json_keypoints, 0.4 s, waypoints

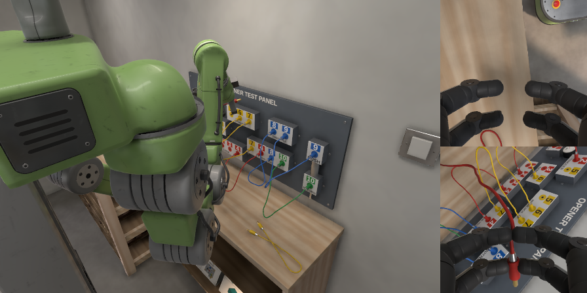R 499 133 468, 54 39 -75, 37 69 63, 0, tips 18 -8 130, 18 5 130, -18 11 129, -18 -12 129. L 410 315 98, 1 0 -100, -98 17 -1, 20, tips 18 18 131, 18 -18 130, -18 -18 130, -18 18 131. Base. Camera -51 -495 805, 54 67 -51, 76 -65 -6
{"right": {"points": [434.5, 85.8, 557.6, 495.1, 126.0, 461.6, 502.5, 139.7, 474.1], "thumb": [18.3, -7.5, 130.2], "index": [18.4, 5.4, 130.2], "middle": [-18.4, 10.8, 128.8], "ring": [-18.4, -11.9, 129.4]}, "left": {"points": [409.3, 315.2, 217.8, 390.3, 318.5, 97.7, 429.8, 311.5, 97.9], "thumb": [18.2, 18.2, 130.7], "index": [18.4, -18.0, 130.3], "middle": [-18.4, -18.1, 130.3], "ring": [-18.4, 18.3, 130.5]}, "base": [0.0, 0.0, 0.000]}

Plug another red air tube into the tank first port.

{"right": {"points": [434.4, 85.8, 557.7, 495.0, 126.0, 461.7, 502.5, 139.7, 474.3], "thumb": [18.4, 1.5, 123.4], "index": [18.4, -9.7, 119.5], "middle": [-18.4, -1.9, 122.0], "ring": [-18.4, 2.5, 120.6]}, "left": {"points": [409.4, 315.2, 217.8, 390.1, 318.6, 97.6, 430.1, 311.6, 97.9], "thumb": [18.4, 18.4, 130.8], "index": [18.4, -18.4, 130.3], "middle": [-18.4, -18.3, 130.2], "ring": [-18.4, 18.5, 130.4]}}
